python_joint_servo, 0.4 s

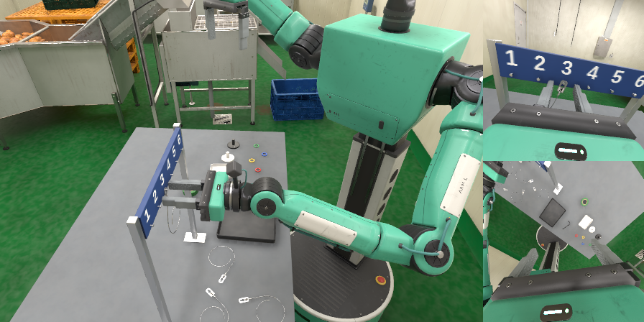R joints 153 52 -117 111 -48 100 -125, 426 -267 621, 0 0 -100, 0 -100 0, 110. L joints 49 12 -51 89 -150 22 15, 736 -116 391, 66 -75 0, -75 -66 0, 40. Torso joints 762. Camera 963 351 864, -54 -57 -62, -72 69 -1
right.servo_j([2.664, 0.899, -2.043, 1.945, -0.829, 1.749, -2.188])
right.gripper.move(0.110)
left.servo_j([0.861, 0.207, -0.893, 1.550, -2.613, 0.377, 0.260])
left.gripper.move(0.040)
torso.move(0.762)

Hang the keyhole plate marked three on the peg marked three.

right.servo_j([2.665, 0.898, -2.043, 1.946, -0.828, 1.749, -2.187])
left.servo_j([0.832, 0.237, -0.877, 1.609, -2.618, 0.397, 0.263])
